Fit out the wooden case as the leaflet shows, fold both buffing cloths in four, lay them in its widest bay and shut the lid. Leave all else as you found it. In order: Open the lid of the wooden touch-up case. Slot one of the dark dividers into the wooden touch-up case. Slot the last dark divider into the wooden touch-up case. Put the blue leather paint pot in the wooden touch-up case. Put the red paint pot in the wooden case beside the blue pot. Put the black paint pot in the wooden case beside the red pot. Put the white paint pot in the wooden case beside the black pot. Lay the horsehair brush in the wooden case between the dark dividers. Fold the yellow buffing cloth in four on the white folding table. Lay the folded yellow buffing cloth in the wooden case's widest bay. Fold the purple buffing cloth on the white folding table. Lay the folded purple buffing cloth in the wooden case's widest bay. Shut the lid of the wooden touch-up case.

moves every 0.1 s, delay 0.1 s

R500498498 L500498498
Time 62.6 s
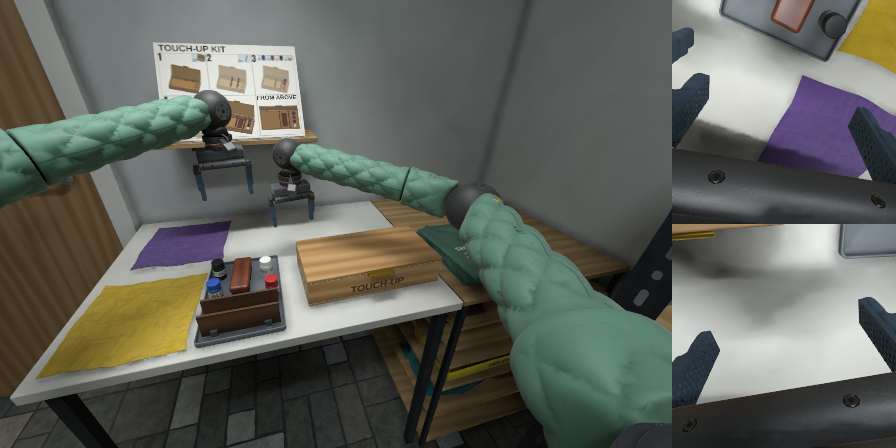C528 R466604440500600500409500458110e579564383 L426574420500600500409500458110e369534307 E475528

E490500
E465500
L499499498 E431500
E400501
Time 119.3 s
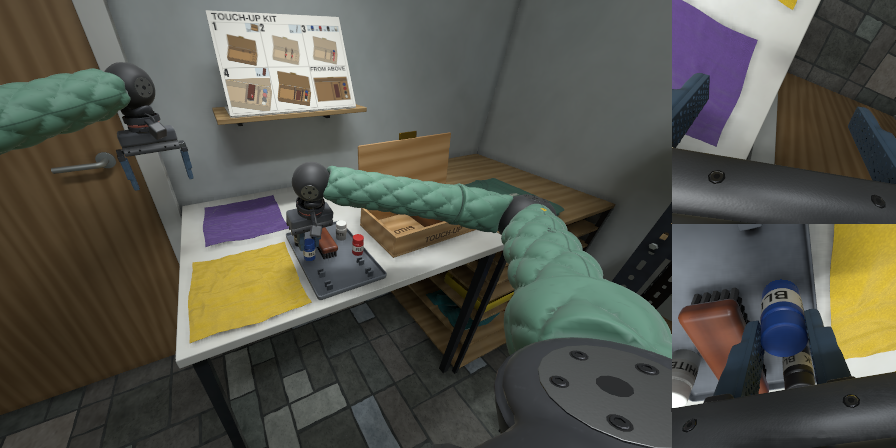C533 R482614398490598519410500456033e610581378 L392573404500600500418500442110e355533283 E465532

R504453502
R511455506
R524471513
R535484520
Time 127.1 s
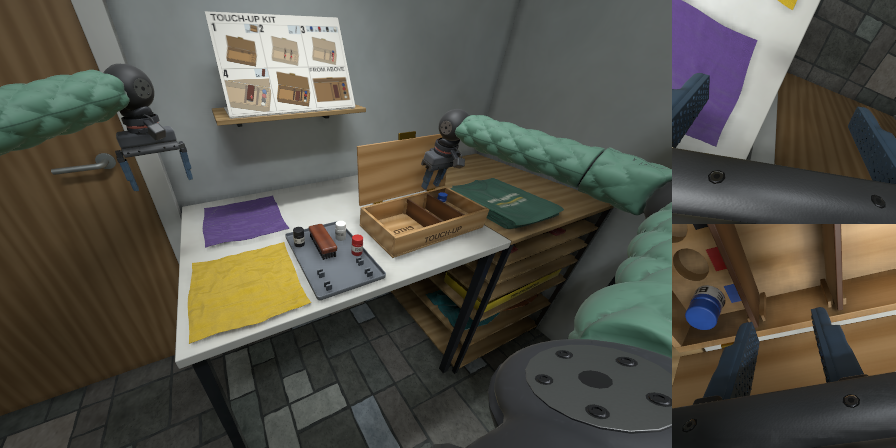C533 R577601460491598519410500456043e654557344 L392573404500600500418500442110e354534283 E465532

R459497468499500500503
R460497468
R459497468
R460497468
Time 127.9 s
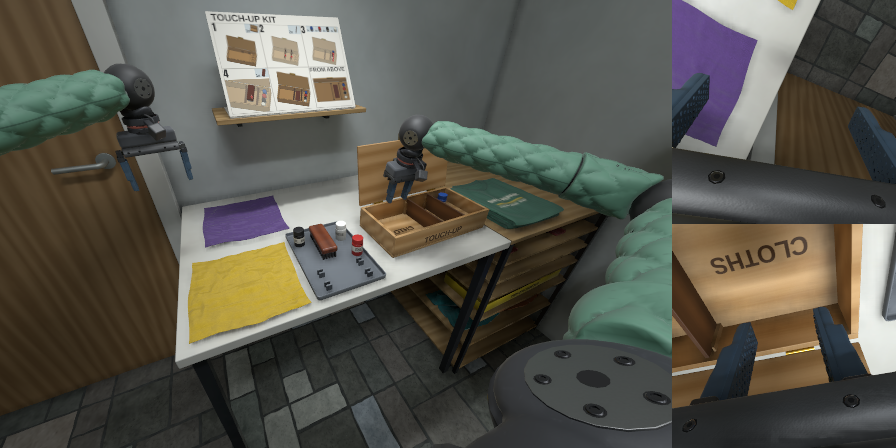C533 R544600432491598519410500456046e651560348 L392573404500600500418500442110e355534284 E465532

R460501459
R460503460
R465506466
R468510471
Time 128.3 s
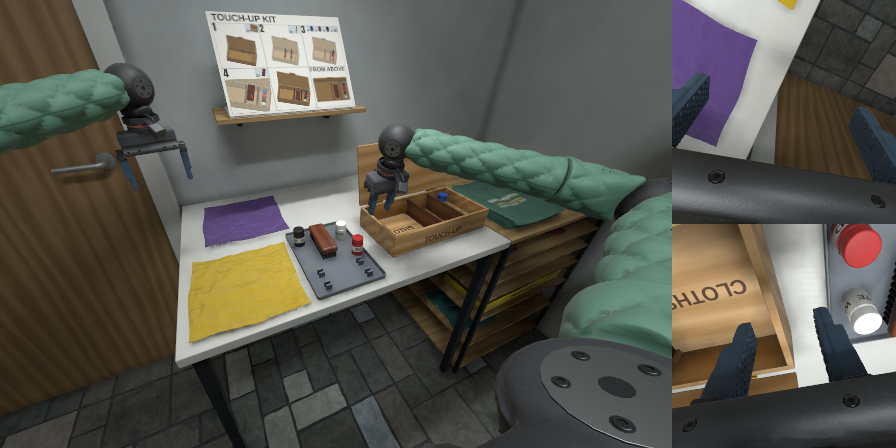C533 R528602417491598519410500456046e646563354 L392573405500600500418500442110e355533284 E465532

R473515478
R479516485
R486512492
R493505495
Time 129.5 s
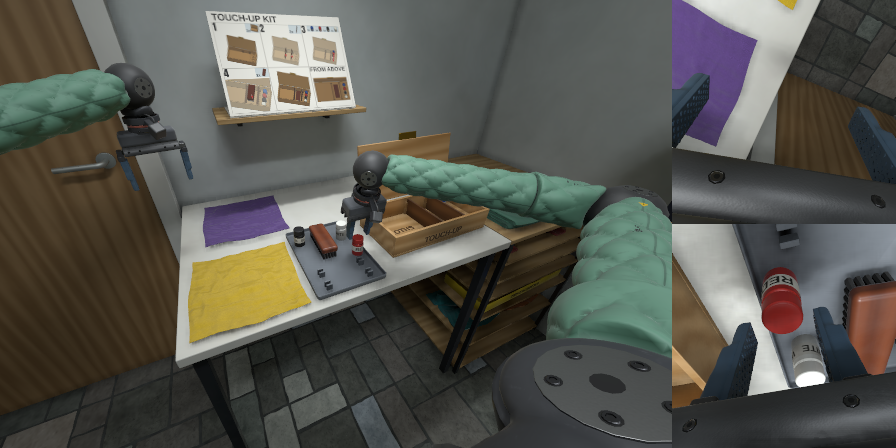C533 R516615409491598518410500456046e641568358 L392573405500600500418500442110e355533284 E465532

R500512499501500500500
R499505499
hold
hold
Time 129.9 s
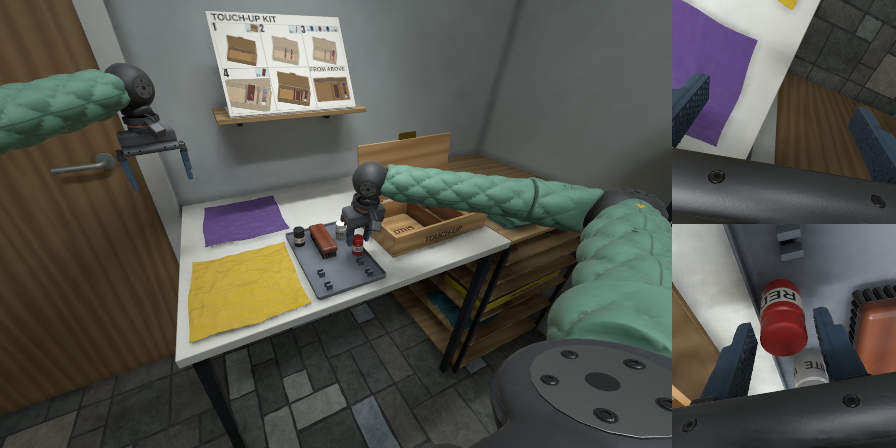C533 R516621409491598519410500456046e641569358 L392573405500600500418500442110e355533284 E465532

R500498499500500500494
hold
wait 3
R500498498500500500494
hold
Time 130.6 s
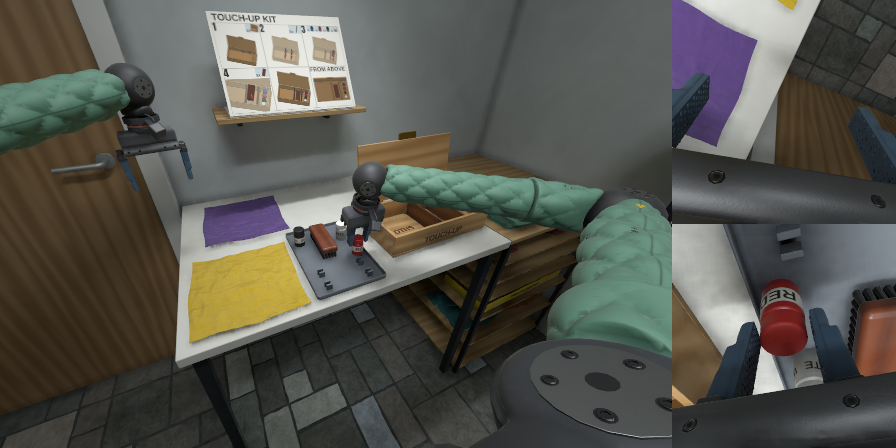C533 R516621409491598519410500456034e641569358 L392573405500600500418500442110e355533284 E465532

R500498499500500500494
hold
R500498499500500500494
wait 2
R499487499
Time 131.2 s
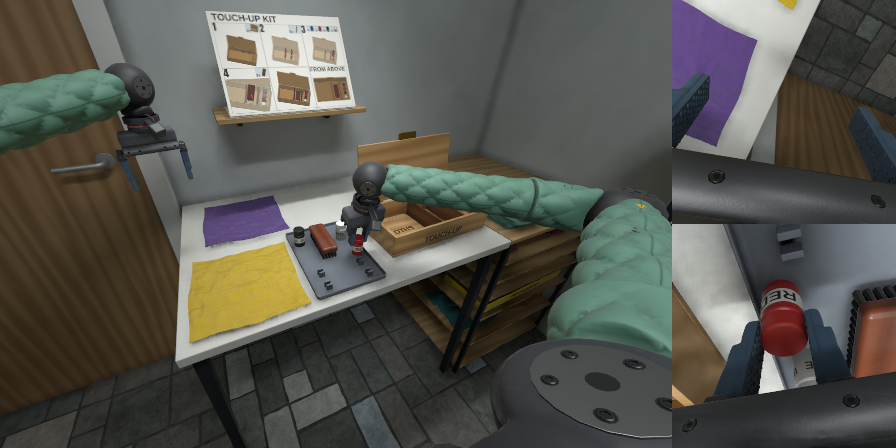C533 R516621409491598518410500456033e641569358 L392573405500600500418500442110e355533284 E465532

R499475499
R499463498
R500456498
R503454502
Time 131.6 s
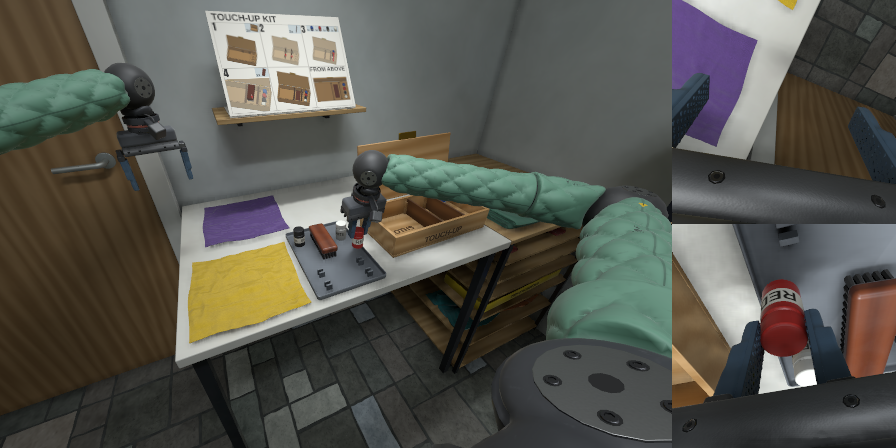C533 R516612409491598519410500456033e641568359 L392573404500600500418500442110e355533283 E465532

R508457507
R518469516
R528483524
R534492529
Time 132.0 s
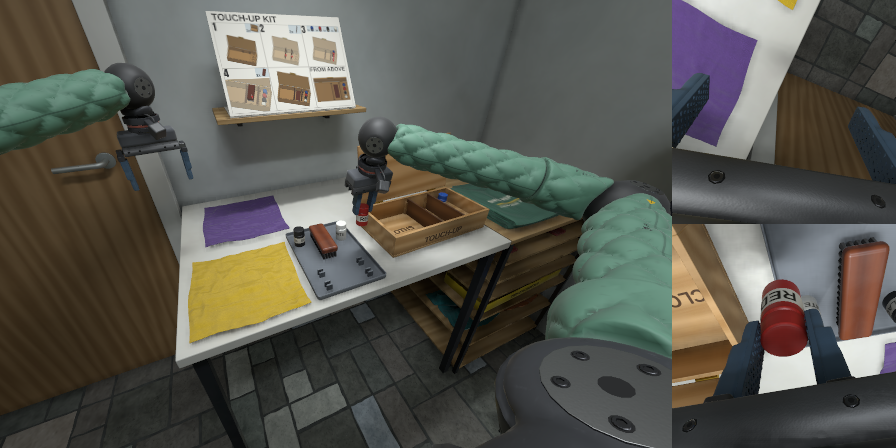C533 R522595414491598518410500456033e643564357 L392573405500600500418500442110e355533284 E465532

R535495531
R533497530
R533496530
R534496531
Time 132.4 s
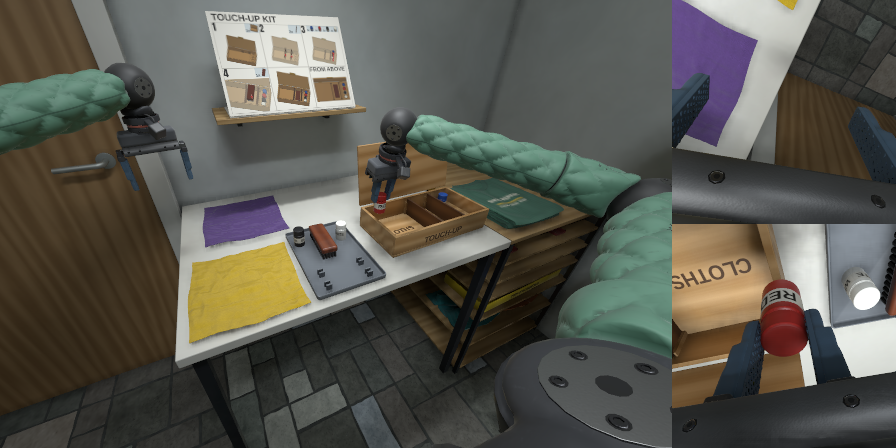C533 R536594428491598518410499456033e648561352 L392573405500600500418500442110e355533284 E465532

R534496530
R536497527
R538497524
R540498522
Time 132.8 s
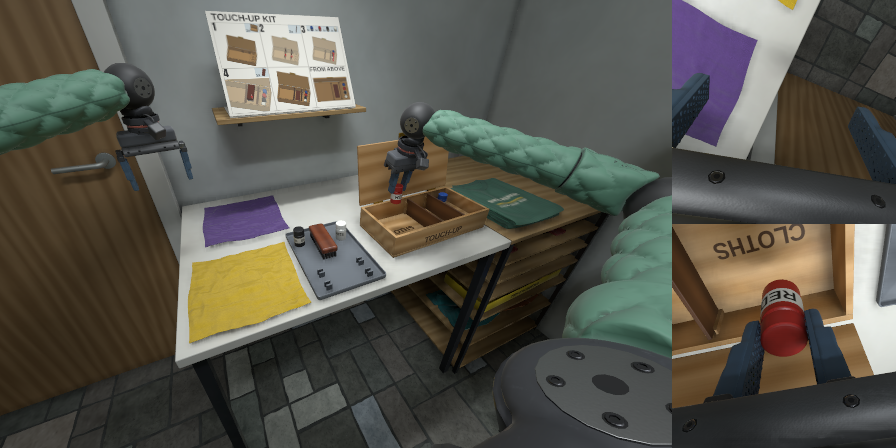C533 R552593440491598518410499456033e652558347 L392573404500600500418500442110e355533283 E465532

R541498520
R541498519
R540499518
R542499519
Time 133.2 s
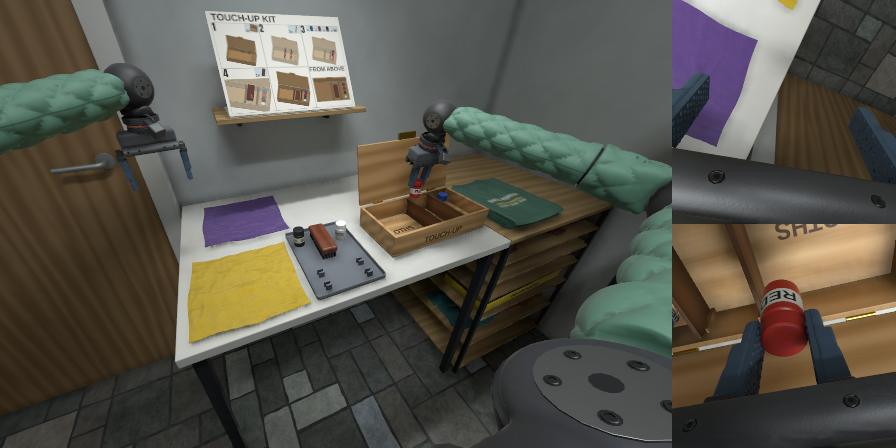C533 R569593450491598518410499456033e655555343 L392573404500600500418500442110e354533283 E465532

R542499519
R542498519
R541498518501500499500
R542498519
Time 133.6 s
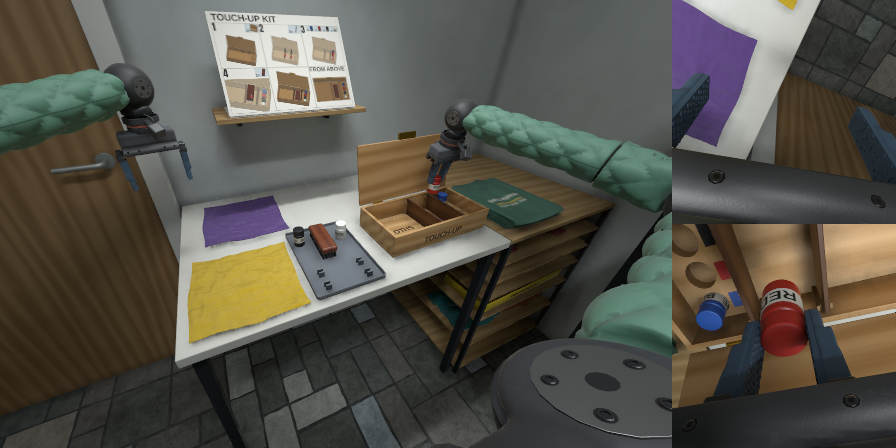C533 R587593459491598518410500456033e657553340 L392573404500600500418500442110e354533283 E465532

R539501518
R533512515
R524524511
R514531505
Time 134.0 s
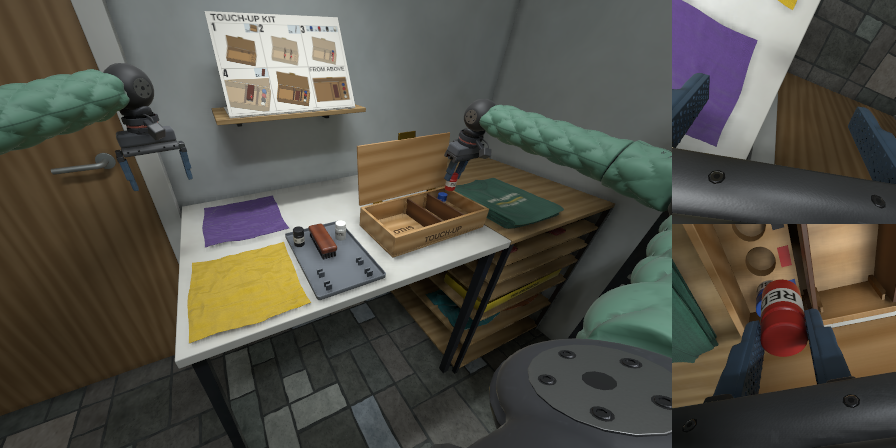C533 R601596466491598518410500456033e657553339 L392573404500600500418500442110e354533283 E465532

R505531500
R500524498
R499516498
R499506499
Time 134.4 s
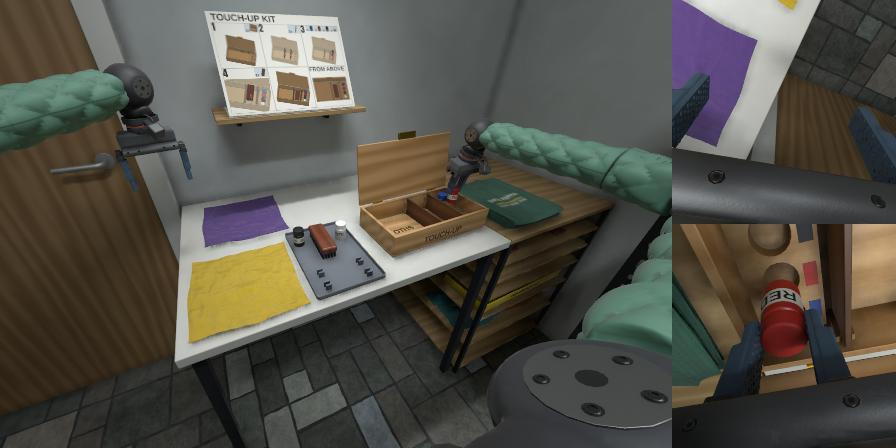C533 R605610468491598519410500456033e658553339 L391573404500600500418500442110e354533283 E465532

hold
R500498498
R500498498
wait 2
R500499499
R500501498
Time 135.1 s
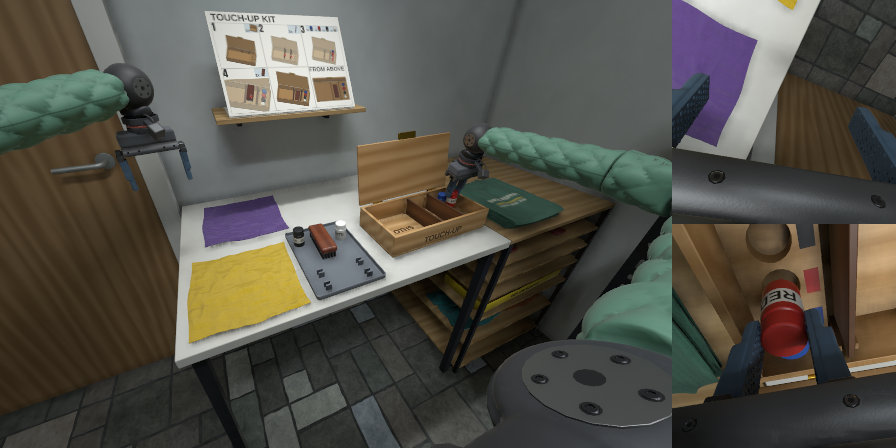C533 R605612468491598519410500456033e658553339 L392573404500600500418500442110e354533283 E465532

R500503498
R500503498
R500503499
R500504499
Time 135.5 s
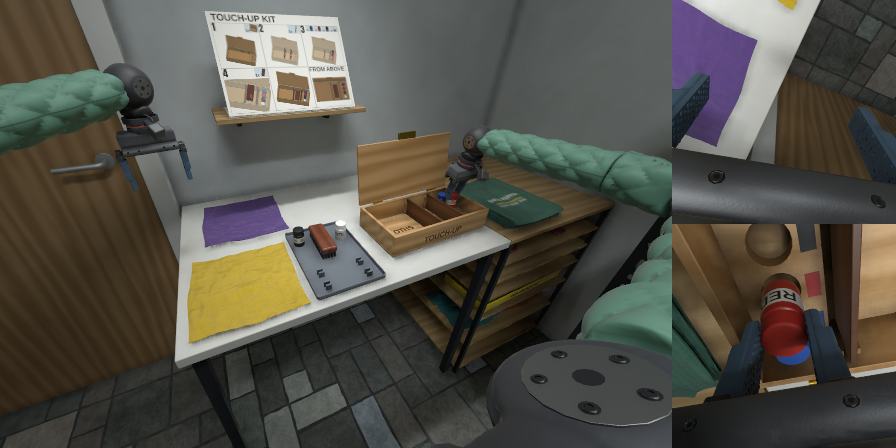C533 R605614467491598519410500456033e658553339 L392573404500600500418500442110e354533283 E465532

R500504498
R500503498
R500502499
R499503499
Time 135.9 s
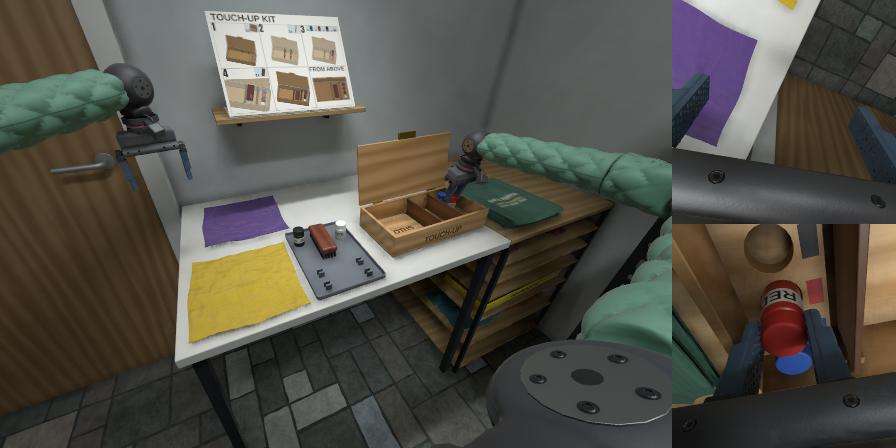C533 R605617467491598519410500456033e658553339 L392573404500600500418500442110e354533283 E465532

R499503499
R500503499
R500503498
R500503498
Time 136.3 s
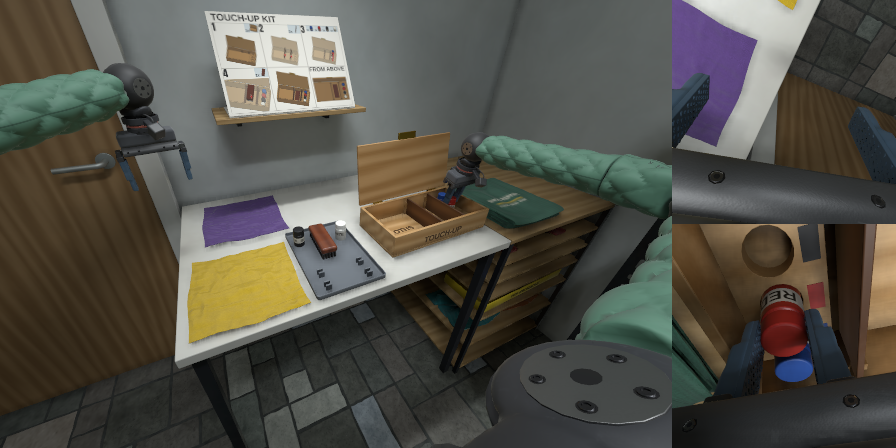C533 R605619468491598519410500456033e657554339 L392573404500600500418500442110e354533283 E465532

R500502498
hold
hold
R500498499
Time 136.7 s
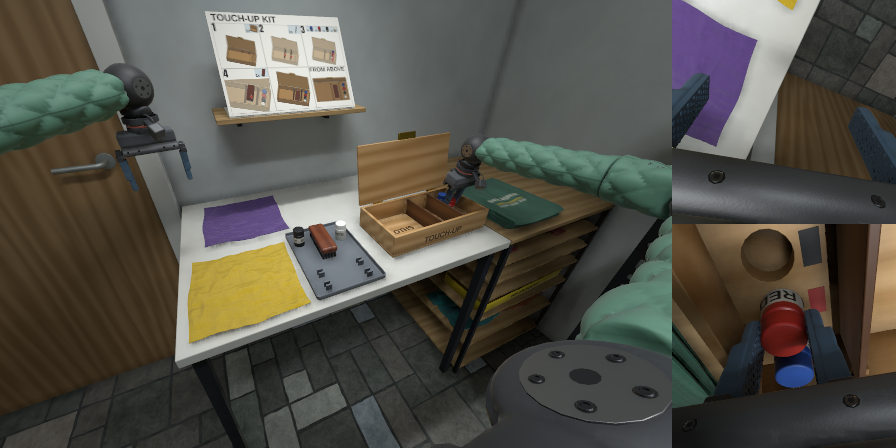C533 R605620468491598519410500456033e658554339 L392573405500600500418500442110e354533284 E465532

hold
hold
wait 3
R500498499500501500510
R500498499500501500507
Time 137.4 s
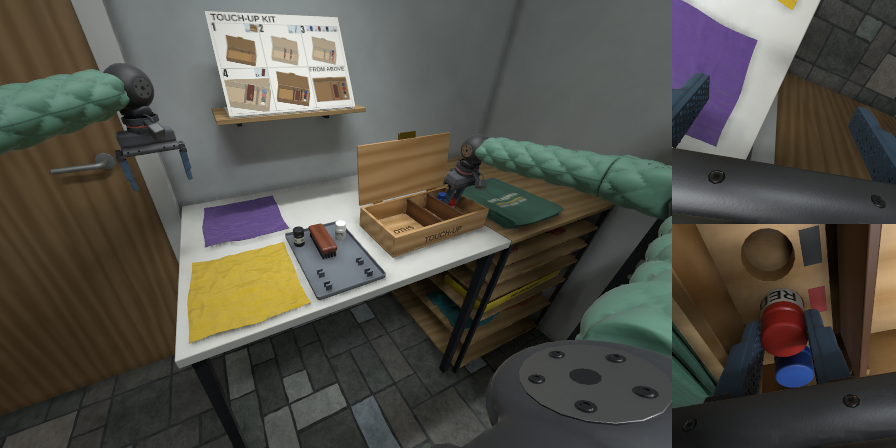C533 R605620468491598519410500456033e657554339 L392573404500600500418500442110e354533283 E465532

R500498498500500500500
hold
R500492499
R500480499
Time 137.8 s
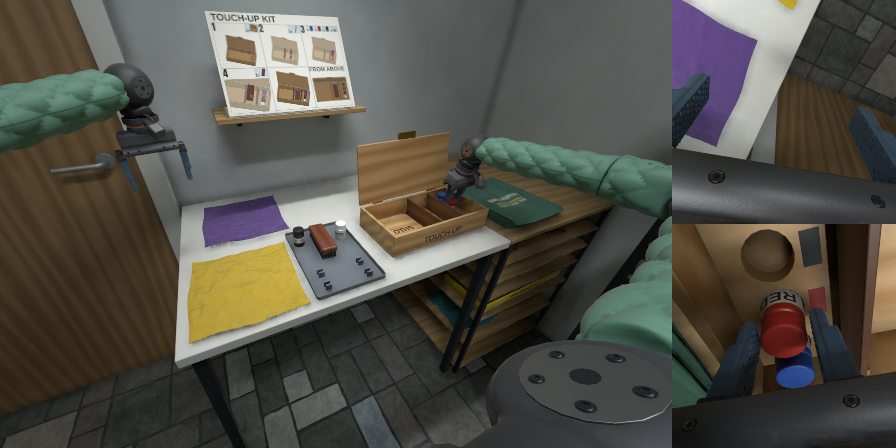C533 R605619467491598519410500456040e657554339 L392573404500600500418500442110e354533283 E465532

R498467498
R494456496
R484458490
R469471483
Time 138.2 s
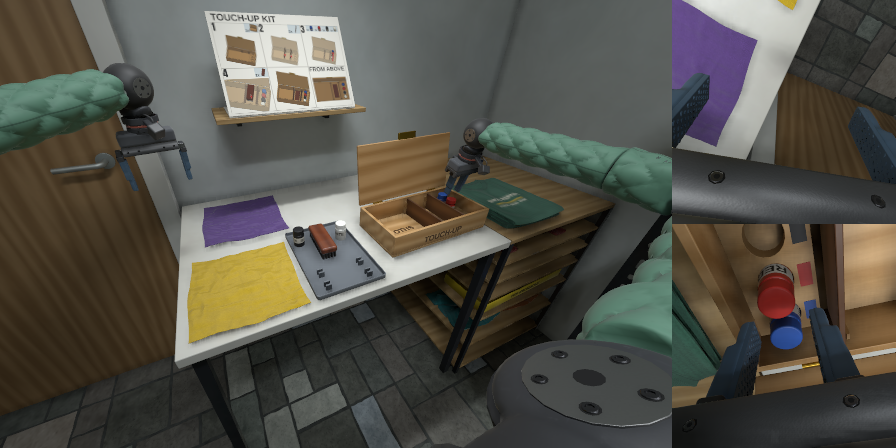C533 R602604466491598519410500456040e658553339 L391573404500600500418500442110e354533283 E465532

R458485478500500500503
R455493477
R455495477500500501500
R454496476
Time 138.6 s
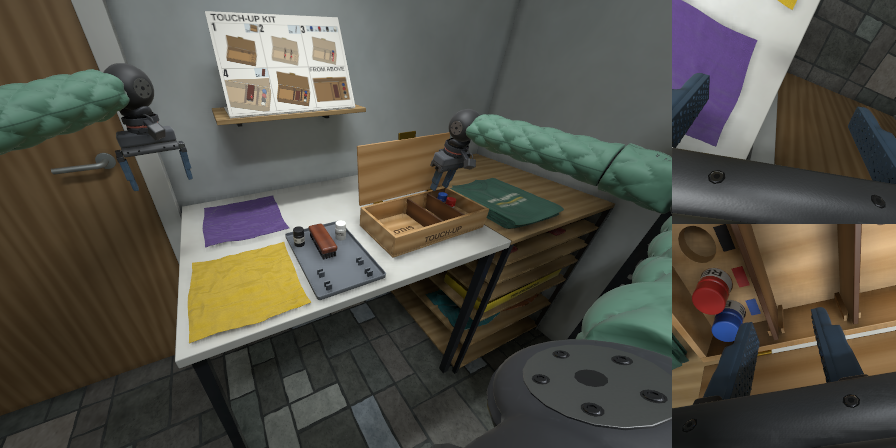C533 R583600457491598519410500456043e657553339 L392573405500600500418500442110e354533283 E465532

R455496476
R454497475
R455496476500500500503
R455496476
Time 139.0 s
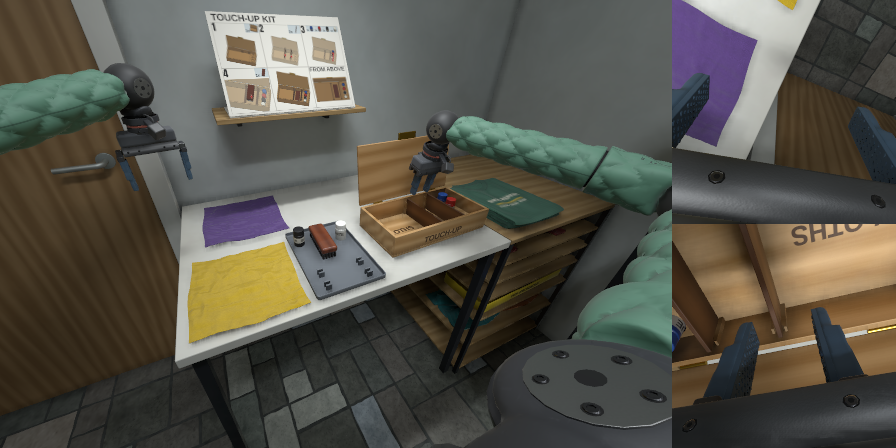C533 R564599447491598519410500457043e655556343 L392573404500600500418500442110e354533284 E465532

R454497478
R453498480
R450499482
R451499485e471522530
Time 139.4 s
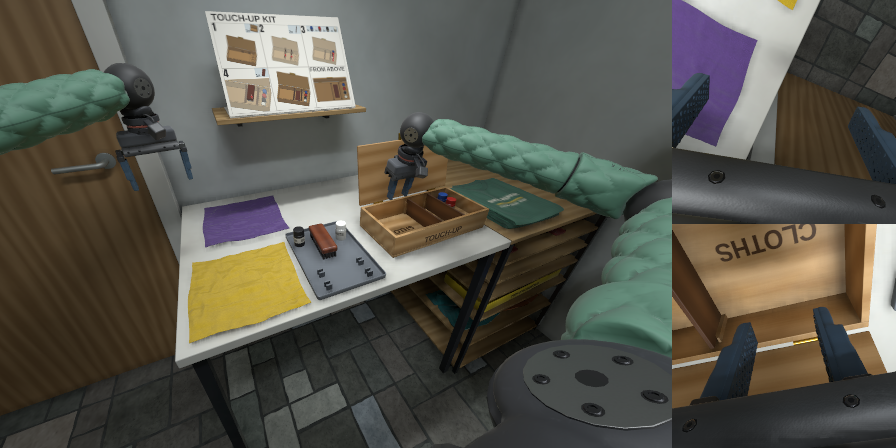C533 R544599438491598519410500457046e648563351 L392573405500600500418500442110e355533284 E465532

R450500487e469523530
R451499487e468522529
R450501487e464523530
R450500487
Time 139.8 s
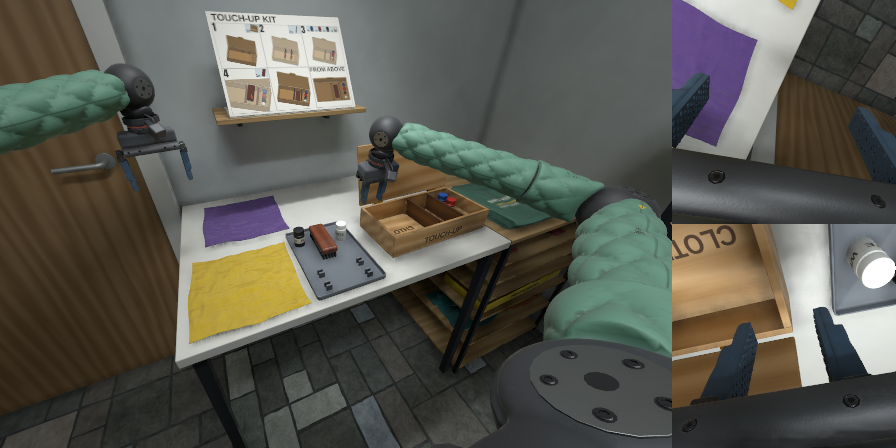C533 R523600433491598519410500457046e636571362 L392573404500600500418500442110e355533283 E465532

R449500487
R450500487
R450500487
R452500487
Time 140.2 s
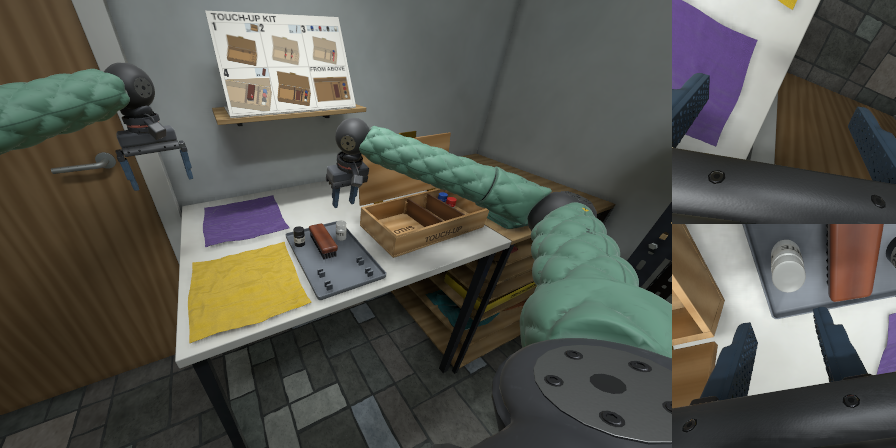C533 R501601428491598519410500457046e619579373 L392573404500600500418500442110e355533283 E465532

R452501487e457514522
R451502487
R456505488
R464512487
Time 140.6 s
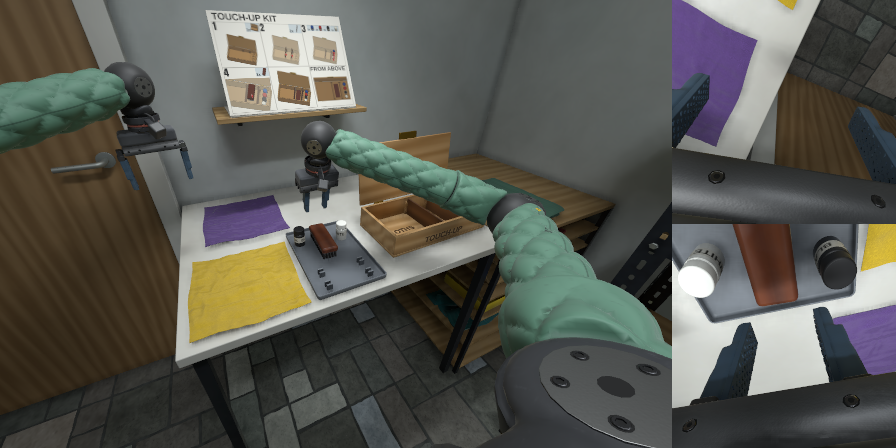C533 R481602423491598519410500457046e603584381 L392573404500600500418500442110e355533283 E465532

R473515488
R482513491
R490508494
R496503497
